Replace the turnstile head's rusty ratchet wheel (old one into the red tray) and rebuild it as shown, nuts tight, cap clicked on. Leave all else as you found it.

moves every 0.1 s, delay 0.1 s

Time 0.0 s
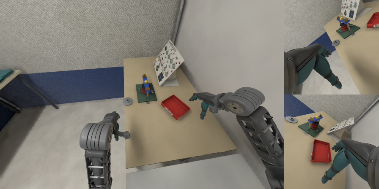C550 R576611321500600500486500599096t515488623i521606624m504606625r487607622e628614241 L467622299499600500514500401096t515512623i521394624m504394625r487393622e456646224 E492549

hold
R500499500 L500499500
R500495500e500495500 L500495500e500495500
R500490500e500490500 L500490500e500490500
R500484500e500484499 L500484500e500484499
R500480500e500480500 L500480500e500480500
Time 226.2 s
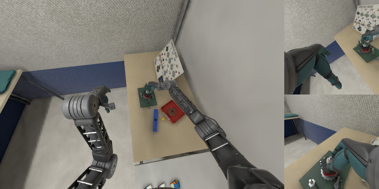C563 R514687355457587477454500589012t515527624i515563626m507545563r490543556e586631265 L454618302499600500516500401096t515512623i521394624m504394625r487393622e456644228 E491563

Rt500496500i500504500
Rt500489500i500513500m500500503r500499503
Rt500490500m500499506r500499505
Rt500494500i500508499m499500508r500498508
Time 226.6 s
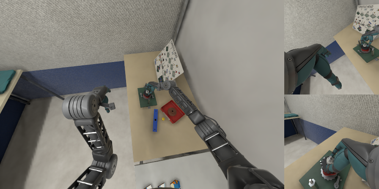C563 R514687355457587477454500589023t515520624i515572626m507543564r490542557e586631265 L454619302499600500516500401096t515512623i521394624m504394625r487393622e456644228 E491563

Rt500499500
Rt500501500m500501505r500499505
Rm500500504r500500503
R500494500m500500503
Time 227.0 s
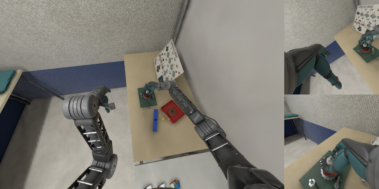C563 R514687355457587477454500589028t515517624i515577625m506543572r490540565e586631265 L454618302499600500516500401096t515512623i521394624m504394625r487393622e456644228 E491563

R500486500
R501475500
R501467500
R501465498501499499500
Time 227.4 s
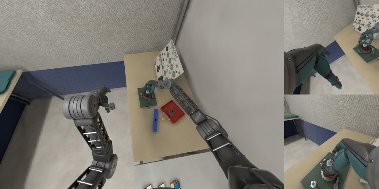C563 R514680355457587477454500589028t515517624i515577625m506543574r490540566e588631265 L454618302499600500516500401096t515512623i521394624m504394625r487393622e456644228 E491563

R501468495501498499500
R503478488502495498500
R505490480504491497500
R507501472505487496500
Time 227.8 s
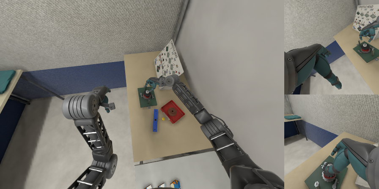C563 R515669352460589478450499586028t515517624i515577625m506543574r490540566e593629265 L454618302499600500516500401096t515512623i521394624m504394625r487393622e456644228 E491563

R507506466506484496500
R508508464507483495500
R508508463507483495500
R509508464507483495500
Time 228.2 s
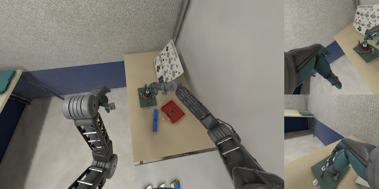C563 R518671339471593479432495573028t515517624i515577625m506543574r490540566e601629260 L454619302499600500516500401096t515512623i521394624m504394625r487393622e456644228 E491563

R509508464507483495500
R509509463507483495500
R508509463507483495500
R508509463507483495500
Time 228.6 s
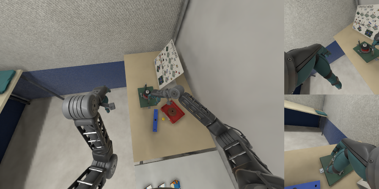C563 R522675324482597484417494555028t515517624i515577625m506543574r490540566e609628253 L454619302499600500516500401096t515512623i521394624m504394625r487393622e456644228 E491563

R508508463507483495500
R509509463507483495500
R509509463507483495500
R508515465507484495500
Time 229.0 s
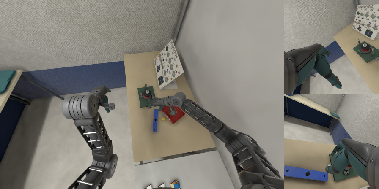C563 R526678310492599491406495534028t515517624i515577625m506543574r490540566e617626247 L454619302499600500516500401096t515512623i521394624m504394625r487393622e456644228 E491563

R508523467507485495500
R506535473505488496500
R504542482503492497500
R502540491502496499500
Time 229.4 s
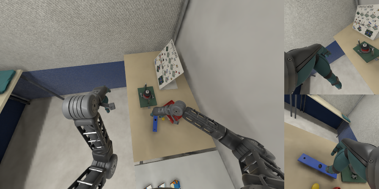C563 R530689298499600499401499515028t515517624i515577625m506543574r490540566e622624242 L454619302499600500516500401096t515512623i521394624m504394625r487393622e456644228 E491563

R500532496501498500500
R501519499
R500508500
hold
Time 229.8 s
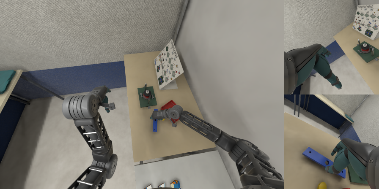C563 R530700296500600500401500512028t515517624i515577625m506543574r490540566e619628240 L454618302499600500516500401096t515512623i521394624m504394625r487393622e456644228 E491563

hold
R500507500
R499514500
R499517499
R500514500500499500500
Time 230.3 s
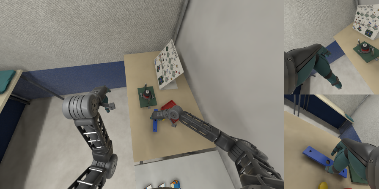C563 R530703296500600500401500512028t515517624i515577625m506543574r490540566e618628239 L454619302499600500516500401096t515512623i521394624m504394625r487393622e456644228 E491563

R500508500
R500503501
hold
hold
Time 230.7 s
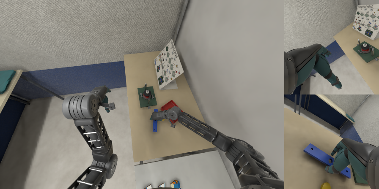C563 R530707296500600500401500511028t515517624i515577625m506543574r490540566e617630239 L454619302499600500516500401096t515512623i521394624m504394625r487393622e456644228 E491563

hold
Rt500505500i500496500
hold
hold
Rt500504500i500497500
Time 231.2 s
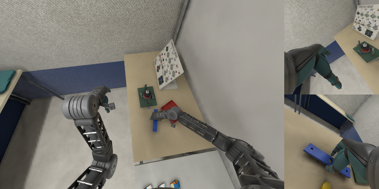C563 R530706296500600500401500511023t515521624i515574625m506543574r490540566e617630239 L454619302499600500516500401096t515512623i521394624m504394625r487393622e456644228 E491563

Rt500499500i500497500
Ri500497500
Ri500497501
Ri500497500
Ri500496500
Ri500494500
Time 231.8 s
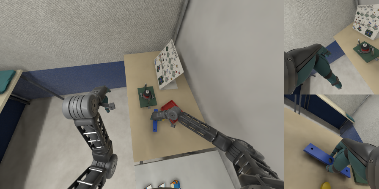C563 R530706296500600500401500511021t515520624i516569625m506543574r490540566e617630239 L454619302499600500516500401096t515512623i521394624m504394625r487393622e456644228 E491563

Ri500496500
Rt500504499i500498499
Rt501511498i501493497m500500498r500500498
Rt501517497i502487496m500500497r500500497
Rt501517497i502485496
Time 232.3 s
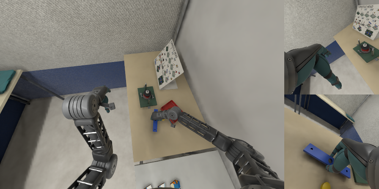C563 R530707296500600500401500511019t515521624i516567625m506543574r490540566e617630239 L454619302499600500516500401096t515512623i521394624m504394625r487393622e456644228 E491563

Ri502484496m500500497r500500497
R500498500m500500497r500500497
R500496500i502484495m500500497
R500490500t501516496m500500497r500500497
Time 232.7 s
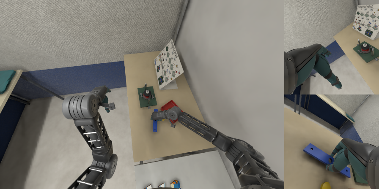C563 R530706296500600500401500511017t515523624i516566625m506544569r490540561e617629239 L454619302499600500516500401096t515512623i521394624m504394625r487393622e456644228 E491563

R500480500
R499469502m500500497r500501497
R498460506
R495457515500498500500m500500497r500501498
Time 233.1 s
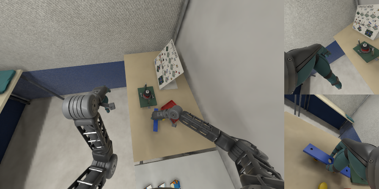C563 R530697297500600500401500511017t515523624i516566625m506544566r490541558e620626241 L454619302499600500516500401096t515512623i521394624m504394625r487393622e456644228 E491563

R490459527500496500500
R487462538500495500500
R484464543500494500500t502517496m500501499r500501499
R484466545500494499500
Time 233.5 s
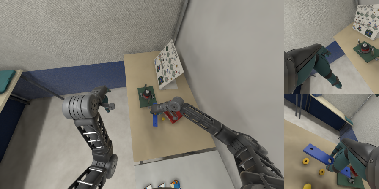C563 R526683306500600500400500507017t515523624i516566625m506544564r490541557e617625248 L454619302499600500516500401096t515512623i521394624m504394625r487393622e456644228 E491563

R483469546500494499500
R482474549500493500500
R482481552500493500500
R481487555500493500500
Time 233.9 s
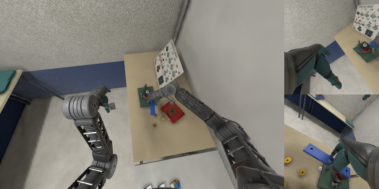C563 R520671324500600500400500498018t515523624i516566625m506545563r490542556e605624263 L454619302499600500516500401096t515512623i521394624m504394625r487393622e456644228 E491563

R481493556500493500500
R482500550501493500500
R485507541501494500500
R490514528501496499500
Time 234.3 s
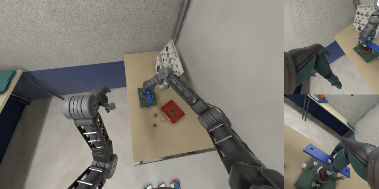C563 R512668345499600499401499488018t515523624i516566625m506545563r490542556e585618278 L454618302499600500516500401096t515512623i521394624m504394625r487393622e456644228 E491563

R495520517
R499518507
R501511502
hold
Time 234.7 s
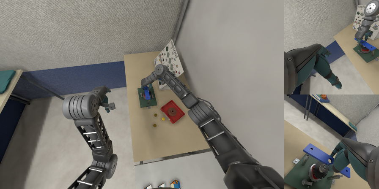C563 R509675353500600500401500485018t515523624i516566625m506545563r490542556e573615283 L454619302499600500516500401096t515512623i521394624m504394625r487393622e456644228 E491563

hold
hold
R503501501
R506503502
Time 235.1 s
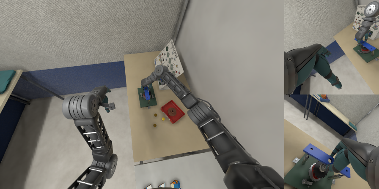C563 R509675353500600500401500485018t515523624i516566625m506545563r490542556e574615283 L454619302499600500516500401096t515512623i521394624m504394625r487393622e456644228 E491563

R509504502
R508504502
R505502501
hold
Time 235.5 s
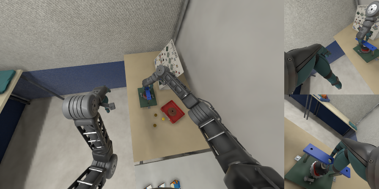C563 R512677354500600500401500485018t515523624i516566625m506545563r490542556e574615283 L454619302499600500516500401096t515512623i521394624m504394625r487393622e456644228 E491563

hold
R500501500
R500503500
R499505500500501500500
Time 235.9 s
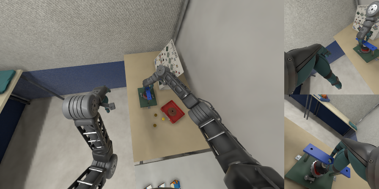C563 R513677354500600500401500485018t515523624i516566625m506545563r490542556e574615283 L454619302499600500516500401096t515512623i521394624m504394625r487393622e456644228 E491563

R499505500
R500506500
R500506500
R500506500
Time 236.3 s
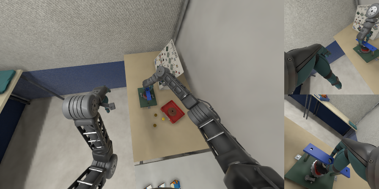C563 R512680354500600500401500486018t515523624i516566625m506545563r490542556e574616283 L454619302499600500516500401096t515512623i521394624m504394625r487393622e456644228 E491563

R500505501
R500506501
R500506500
R500506500
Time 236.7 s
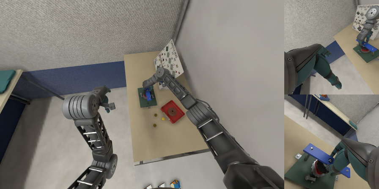C563 R512682354500600500401500486018t515523624i516566625m506545563r490542556e572616283 L454619302499600500516500401096t515512623i521394624m504394625r487393622e456644228 E491563

R500505500
R500504501
R500499500t502517496i501486496m500501499r500501500
hold
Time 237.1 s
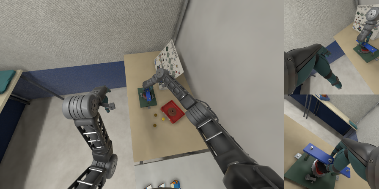C563 R512684354500600500401500486018t516522624i516566625m506545563r490542556e571616282 L454619302499600500516500401096t515512623i521394624m504394625r487393622e456644228 E491563

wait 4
R500500500t501511498i501490498
Rt500503500i500498500
Rt500498500i500501500
Rt500496500i500503500
Rt500494500i500508500m500500501r500500501
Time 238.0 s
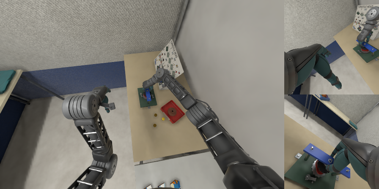C563 R512683354500600500401500486020t515521625i515567625m506545562r490543556e572616282 L454619302499600500516500401096t515512623i521394624m504394625r487393622e456644228 E491563

Rt500495500i500509500m500499505r500498505
Rt500498500i500506500m500499506r500499505
Rm500500506r500499505
R500498500t500501500m500500506r500499505
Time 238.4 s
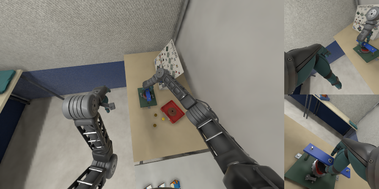C563 R512683354500600500401500486029t515516625i515576625m506544566r490542560e572616282 L454619302499600500516500401096t515512623i521394624m504394625r487393622e456644228 E491563

R500492500t500501500m500499505
R500485500m500499504r500499504
R500476500
R501470499m500500502
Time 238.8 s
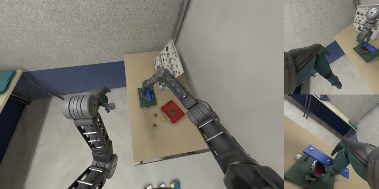C563 R512680354500600500401500486028t515517624i515576625m506544573r490541565e573616282 L454619302499600500516500401096t515512623i521394624m504394625r487393622e456644228 E491563

R503467495m500500501
R505471487499501500500
R510481474499504500500
R515492462499505500500
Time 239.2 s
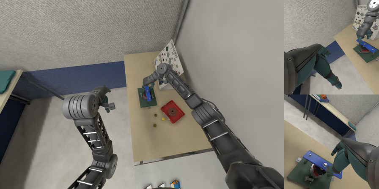C563 R514667351501600500401501487028t515517624i515576625m506544574r490540566e584617280 L454618302499600500516500401096t515512623i521394624m504394625r487393622e456644228 E491563

R519501453500506501500
R519507449500506501500
R519515449499507501500e545511462
R518522452499506500500
